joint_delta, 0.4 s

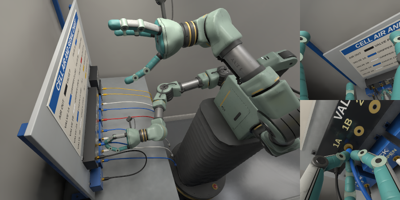R joints 75 5 -83 79 17 -87 -69, 744 41 1062, 99 0 -12, -12 0 -99, 3, tips 0 -9 146, 9 4 147, -9 6 147. L joints 139 10 -95 66 -138 82 -52, 655 42 1535, 98 0 -17, 0 -100 0, 142, tips 0 82 147, 71 -41 147, -71 -41 147. Torso joints 358. Base. Camera 675 392 1732, -20 -64 -74, -97 21 8

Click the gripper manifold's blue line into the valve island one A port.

R509495494466495533494497t500510495i486493491m515491491 L496498500494501497498500
